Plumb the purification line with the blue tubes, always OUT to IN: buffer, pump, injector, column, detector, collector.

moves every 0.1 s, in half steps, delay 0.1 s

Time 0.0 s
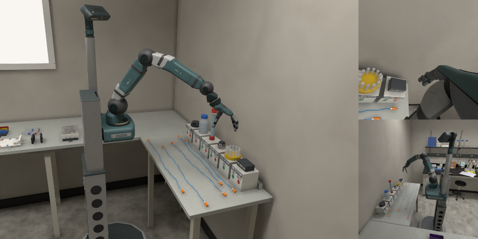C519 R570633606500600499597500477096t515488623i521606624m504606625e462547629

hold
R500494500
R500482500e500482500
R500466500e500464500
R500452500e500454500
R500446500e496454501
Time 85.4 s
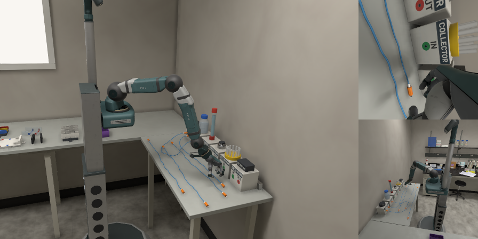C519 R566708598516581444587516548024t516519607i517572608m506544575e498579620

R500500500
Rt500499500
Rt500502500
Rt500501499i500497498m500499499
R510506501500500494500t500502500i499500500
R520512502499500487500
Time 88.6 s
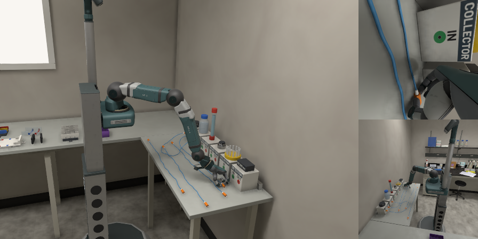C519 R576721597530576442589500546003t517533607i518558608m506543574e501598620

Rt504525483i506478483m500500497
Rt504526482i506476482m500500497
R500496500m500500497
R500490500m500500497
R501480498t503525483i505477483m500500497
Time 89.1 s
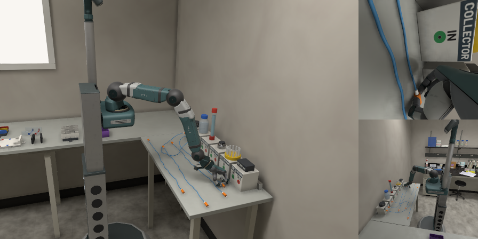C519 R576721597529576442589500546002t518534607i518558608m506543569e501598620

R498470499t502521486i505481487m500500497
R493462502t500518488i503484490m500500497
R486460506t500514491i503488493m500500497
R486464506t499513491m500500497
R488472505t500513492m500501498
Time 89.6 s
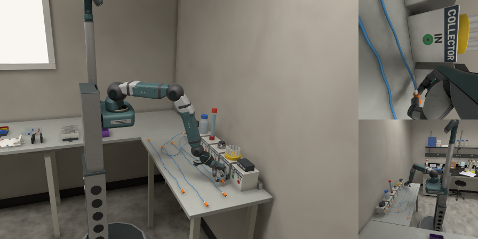C519 R574712598530576442589500546002t519533607i518557608m506544564e500588620

R493484502
hold
hold
hold
R493480504494494507500
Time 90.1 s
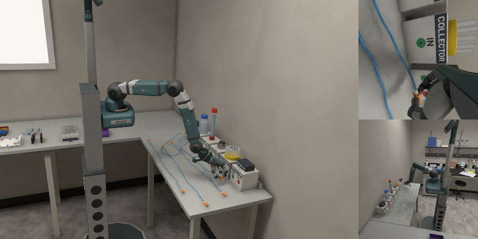C519 R573709598530576442589500546003t519533607i518557608m506544562e500585620

R485460510488488511500
R478452527485480517500t500515491i503487492m500501500
R473456542484476518500t500513492i503488493
R475464551484474518500
R476472556484472518500t500516490i503486491
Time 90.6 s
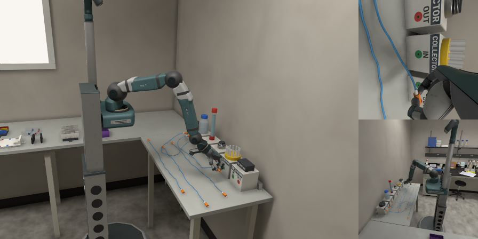C519 R568699605530573439580516558003t519533607i518557608m506545562e498574624

R475478557484472518500t501519488i504484489
R477480560487470517500t500516490i503486491
R477484560485470515500t500515491i502487492
R477490560487470515500t500513492i502488493
R475496559487470515500
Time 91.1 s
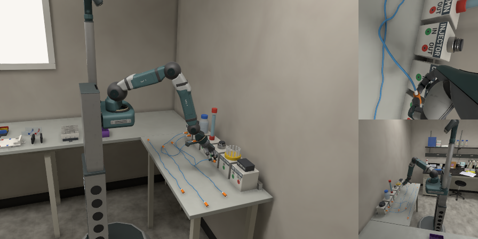C519 R562694620537569438557536574002t517534606i522557608m506545562e495564632

R477498560487470515500
R477500560487470515500t504511495i493491494
R477502560488468513500t505510495i494491494
R475508557488468513500
R476514556488468513500
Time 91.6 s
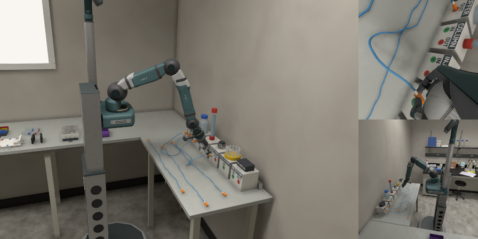C519 R555694637546567442526553581001t516535606i521558609m506545562e494560643

R478520554488468513500t504511494i500487492
R478526554488468513500
R481530553488468511500
R481532553488468511500
R485534552488468511500
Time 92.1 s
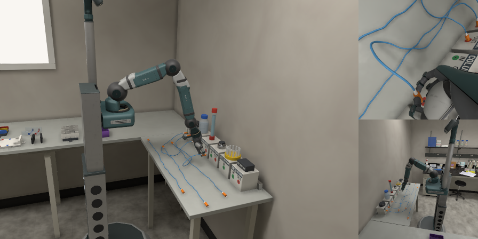C519 R550700650554566449498562578001t517535605i522557609m506545562e494562650

R493532552488468511500
R507534550488468511500t504512494i499486491
R520532545491472510500
R533526536494480507500t504514493i500485490
R538520527497490503500t504517490i502483488
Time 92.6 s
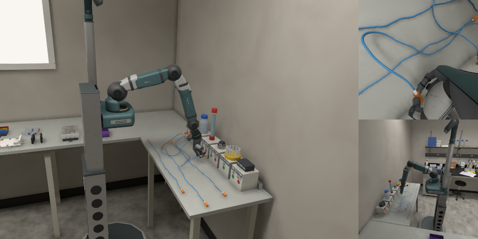C519 R552709663561568458471568568002t518534606i520557608m506545562e496571658

R525512515t504519488i503481486
Rt504522486i505479485
Ri504480486
Rt501518490i503484489m500500499
Rt500513493i503487492
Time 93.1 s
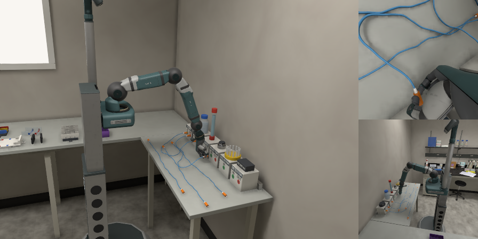C519 R557711665561568459469568567001t521534606i519557608m506545562e498576660

Rt500511494i502489493
hold
hold
R501500502499498504500
R505500504498496508500
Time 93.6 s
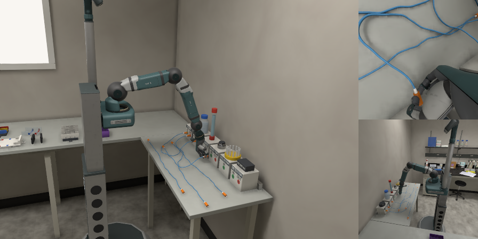C519 R557711666561568459468568566002t521534606i519557608m506545562e498576660

R507500504495494509500
R509500505495494509500
R509500505498496508500
R511500505
R513500506
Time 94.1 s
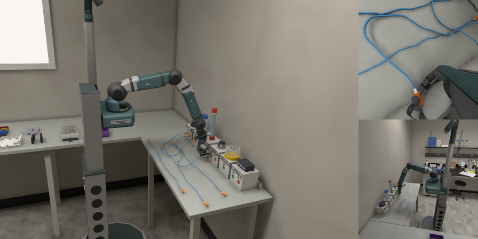C519 R559711667558571460461567563002t521534606i519557607m506545562e498578661

R511500505
Rt499512494m500500501
Rt499513494i503488493
Rt499516492i503485491
Rt500518490i504483489
Rt500522487i505480486
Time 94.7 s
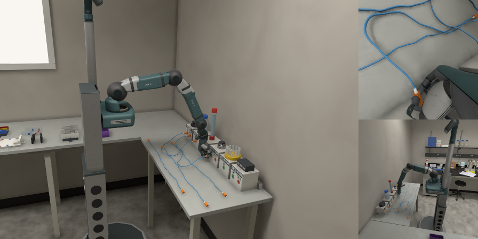C519 R560711667558571460461567563002t521534606i519557607m506545562e498579661

R504498499499494496500t500524484i505478483
R506498500498486493500t501525483i506477482
R508496500498486491500
R510496501499488489500
R512496501
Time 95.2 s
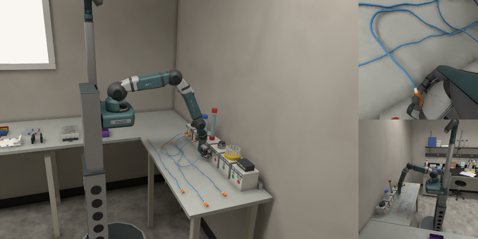C519 R561711667565567465459570559001t521535606i519557607m506545562e498578661

R513498504
R513496504
R514492502
R513490504
R515490506t499523484
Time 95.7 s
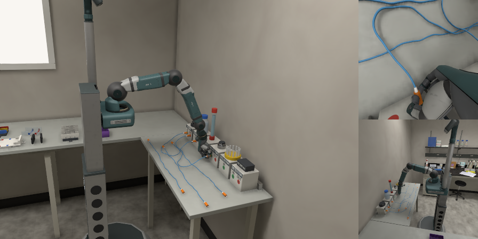C519 R562711668566567465459570558001t522536606i518557608m506545562e498579661

hold
R515494504
R510496503
R504496501
hold
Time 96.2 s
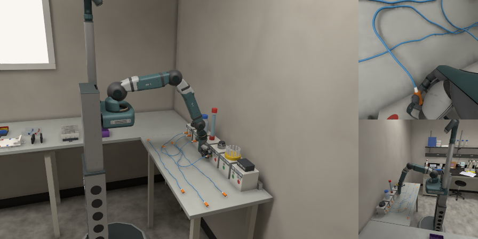C519 R562711668566567465459570558001t522535606i518557608m506545562e498579661

R504496501
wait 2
R504496501
Rt499518489i504481486
Rt499507497i502492496
Rt500499500i500501500
Rt500497500i499503500
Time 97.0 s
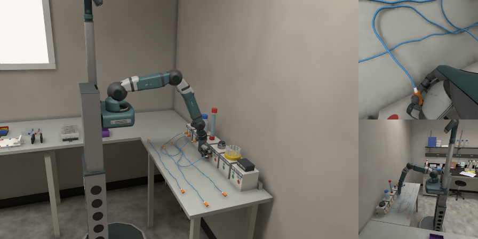C519 R562711668566567465460571558002t522535606i519557608m506545562e498578661

Rt500495500i499504500
Rt497490501i498510499m500499505
Rt496492501i498510499m500498507
Rt496496500i499506500m500499508
R496498499t498500499i500501500m500500506
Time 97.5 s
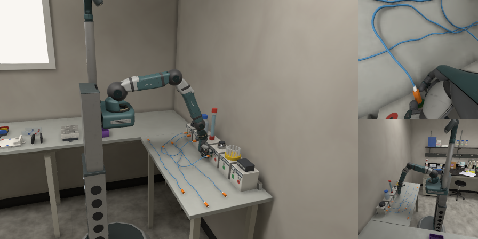C519 R562710668566566465460571558016t519525607i517569607m506544568e498578661

R480486503502504501500m500500505
R467474507504512501500i500499500
R467470507512534501500
R476474504518556503500
R483478501522568504500
